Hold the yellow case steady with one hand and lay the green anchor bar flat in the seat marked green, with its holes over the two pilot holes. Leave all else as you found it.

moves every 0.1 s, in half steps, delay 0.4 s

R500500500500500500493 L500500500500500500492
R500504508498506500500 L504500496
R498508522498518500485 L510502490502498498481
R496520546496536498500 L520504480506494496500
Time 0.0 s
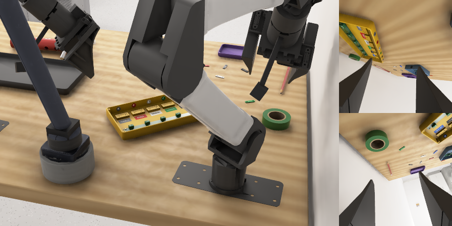C532 R552601450507580560405488527075 L458610477570570512470513595075

R495530568492552498484 L530508470508492494479
R493540582492564496500 L534512464510490492500
R493548586494574496495 L536516462510490492493
R493568582490578496500 L536522462512490492500
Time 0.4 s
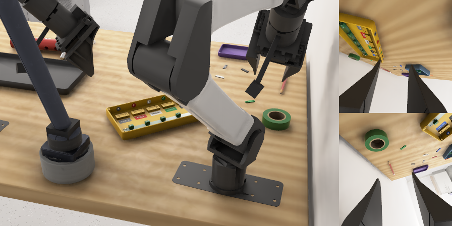C532 R551603453513581558408488537053 L459610475571569514469512594048

R491578574488576496500 L538528462512490492500
R493574562490568496500 L532530466510490492500
R494564548496560496500 L526528470508492494500
R496550534498544498500 L518524480506494496500
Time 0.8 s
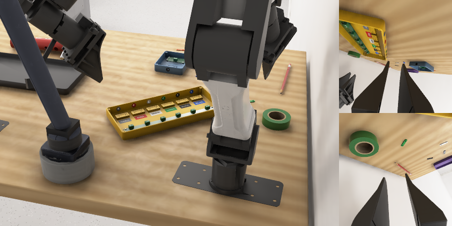C532 R550612469537583541433493574032 L466613469573564524463507593021

R498536522498530498500 L512518486506496496500
R498522514498518498500 L506512492
L502508496
hold
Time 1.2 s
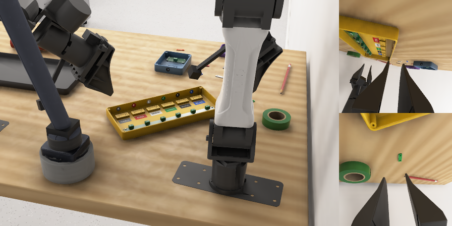C532 R549624478551584519467499594032 L471617463574560531459504591021

hold
R502500504
R506504508 L504508504
R510508514498500498500 L508512508
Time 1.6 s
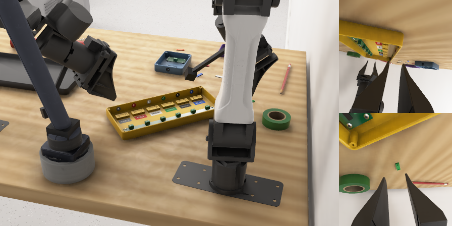C532 R549627479553584514474500597032 L472619462574558533458503591021

R514514516496500496500 L512518510
R516520514496502496500 L512520512
R512520508496502496500 L508524510
R506516504 L504526506
R504512504 L500526502498500502500
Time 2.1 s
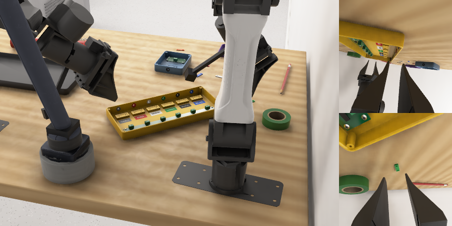C532 R550628480553584513474502597032 L473620463574558533458503591021

R504514502 L500524502
R500518496496500500500 L500520502
R500518490 L500516502
R500514492
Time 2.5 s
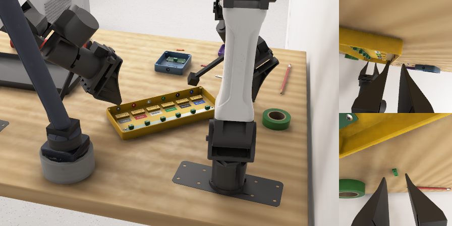C532 R551632481554583511475504597032 L475624465574558533458503591021

hold
hold
R498510494496500500468 L498504500500500500479
hold
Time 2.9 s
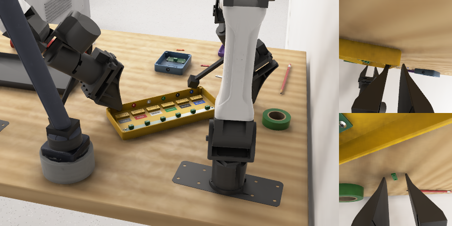C532 R551633482554583510475505597032 L475627465574559532458503591021

hold
R502510494498500502500
R500510494
hold
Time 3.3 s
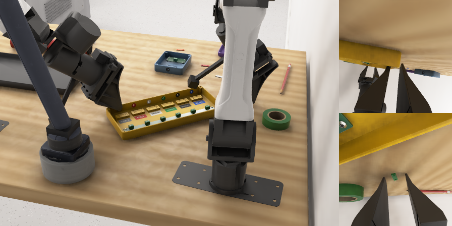C532 R551633481554583510475505597015 L475627464574559532458503591003

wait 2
R498504494492488504500 L496506500500500502500
R494496494484474506500 L496508500500500504500
R486484494476454510500
R478474498470440514500
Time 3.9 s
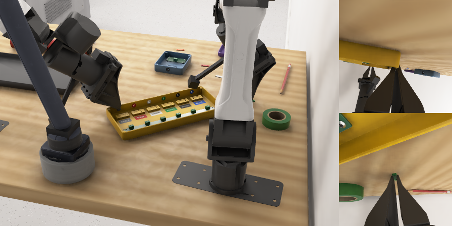C532 R552633481555583510475505597006 L475627465574559533458503591002

R472470500470432516500 L494508500
R470470500470428514500
R464476498472426514500
R458480500472424514500
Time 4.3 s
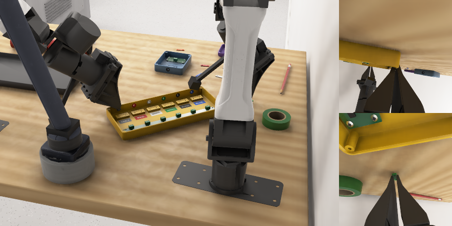C532 R549631480547588511450516585006 L475627464574559532458503591002

R456484500474426514500
R456488498476424514500
R456490496478424514500
R454490498480422516500
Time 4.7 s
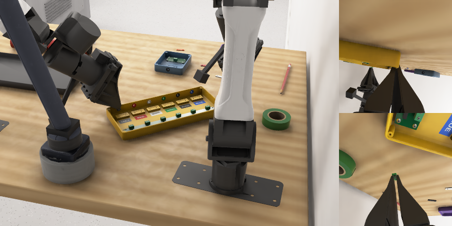C532 R543626480533594513416522549006 L475627464574559532458503591002

R452490500484422516500
R454490498488422516500
R454492496488424516500
R454492496490422516500
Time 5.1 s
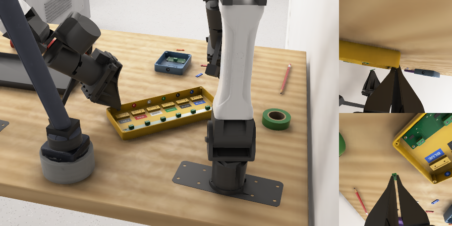C532 R535624479517598511402518500006 L475627464574559532458503591002

R454490498494422518500
R454492498498422518500
R454492498500422520500
R452494496502422520500
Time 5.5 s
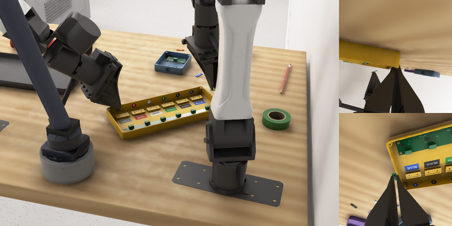C532 R526623478502600508413506451006 L475627464574559532458503591002

R454498494504422522500
R454500492506422522500
R454502492506424522500
R454504490508424522500
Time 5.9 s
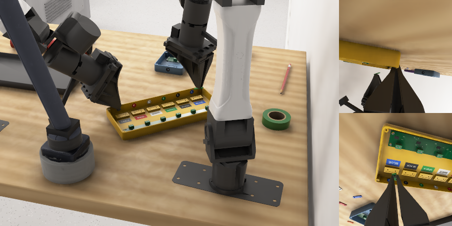C532 R518622478487599504448496415006 L475627464574559532458503591002

R456510492512424524500
R460514492514426526500
R470518494514436524500
R478518496512448520500
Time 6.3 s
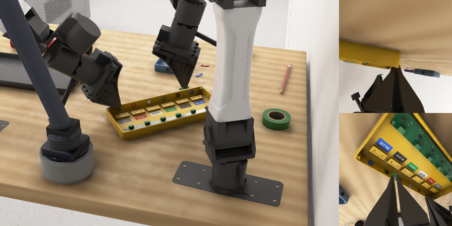C532 R509623477472596497496496400006 L475627464574559532458503591002

R488516496510464516500
R494512500506476512500
R498508500504488506500
hold
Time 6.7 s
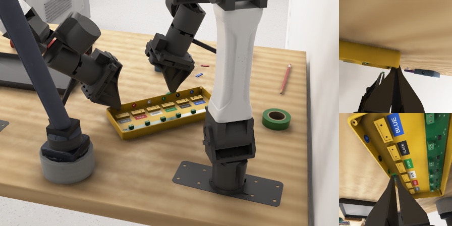C532 R504626476461592491538507408006 L475627464574559532458503591002

hold
hold
R502510492494502500500
R502518486490504498500
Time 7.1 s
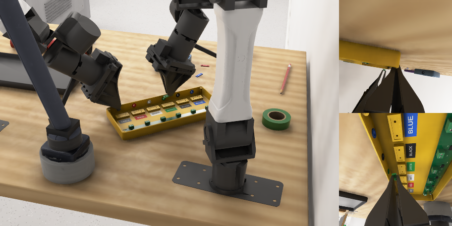C532 R503627476458590489547512413006 L475627464574559533458503591002

R502520486
R504518490494502498500
R504516492496500498500
R504516490494502498500
R506512480490502498500
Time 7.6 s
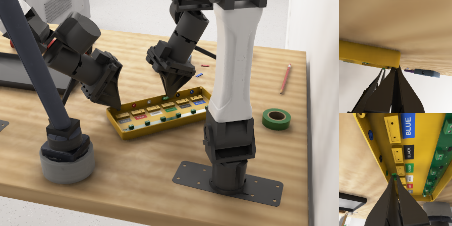C532 R503629475458590487546508412006 L475627464574559532458503591002

R506512468484502498500
R498512464480500500500
R490510466480500504500
R490510472480502506500
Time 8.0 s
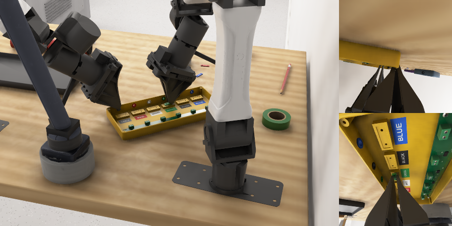C532 R503631473459590485545506411006 L475627464574559532458503591002

R492508478482502506500
R496508486486500504500
R498508492490500502500
R498508492
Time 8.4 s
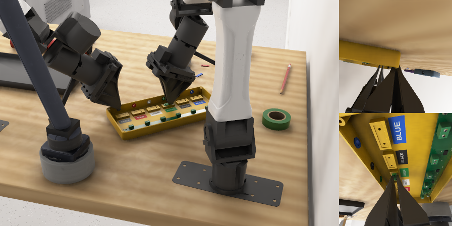C532 R503631472457589482546504411006 L475627464574559532458503591002

hold
R498508490494500502500
hold
R498508492494500502512
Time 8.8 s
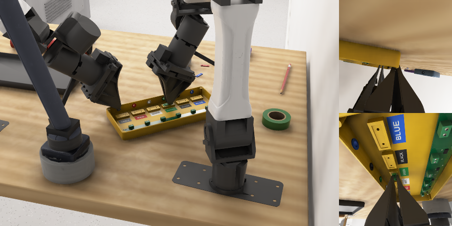C532 R503631473456588480545502411006 L475627464574559532458503591002

R500504496496500500500
R502500498500500498500
hold
R502500500
hold
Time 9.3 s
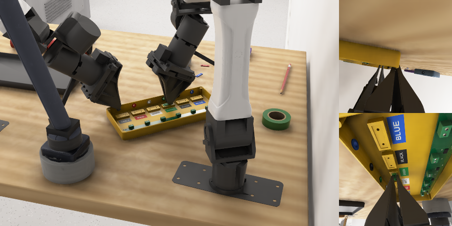C532 R502631473456587479545501411018 L475627464574559532458503591002

hold
R502496500 L494508500500500504512
R500494500
R498488502 L496506502500500502500
R500482504502500500503 L498502500500500500500
R500474504 L500494496
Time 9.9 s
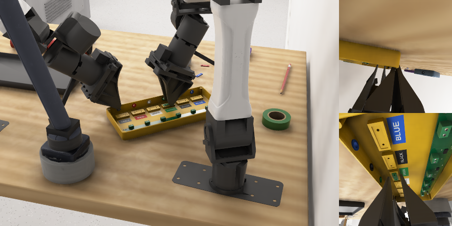C532 R503631473457588479545501411018 L475627464574559532458503591002

R500470502502500500510 L498486500
R498460500 L496470500
R502452498500500500527 L496456498500500498525
R504446492 L492448496
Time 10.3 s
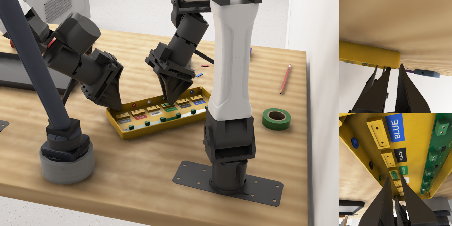C532 R503629473457588479545501411021 L475627464574559532458503591014

R506442484502500500522 L482450492500500498540
R508442478 L472456490500498498531
R510446474 L468460488500498498517
R510460476 L472468490
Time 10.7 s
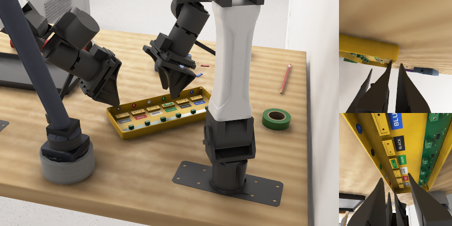C532 R503622472457588479545501411057 L474622464574559532458503591030

R508472482 L480476492500500500500
R504484490
L496492498
hold
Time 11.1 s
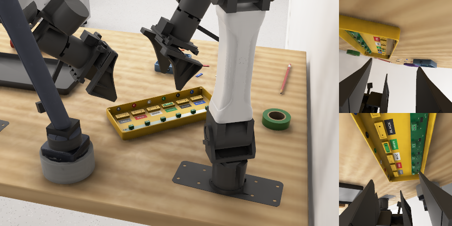C532 R504612468457588479545501411075 L469614462574559533457503590075

hold
L502496498
hold
hold
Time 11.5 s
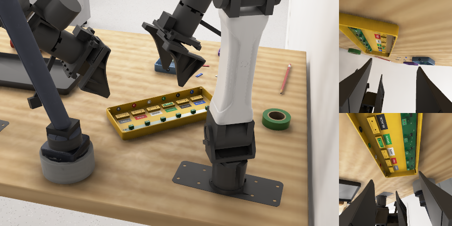C532 R505610466457588479545501411075 L467613462574559533458503591075

hold
hold
hold
hold
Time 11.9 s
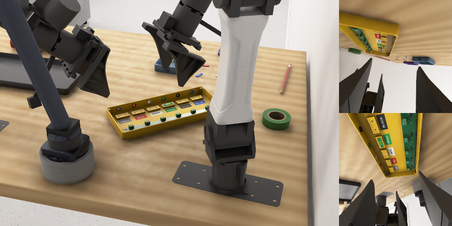C532 R505610466457588479545501411075 L467612462574559533458503591075

hold
hold
hold
hold
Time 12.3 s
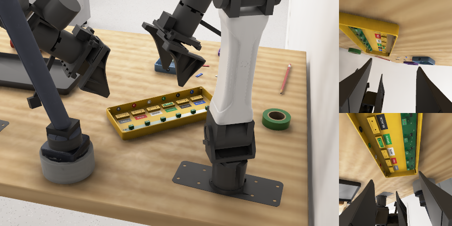C532 R505610466457588479545501411075 L467613462574559533458503591075

done
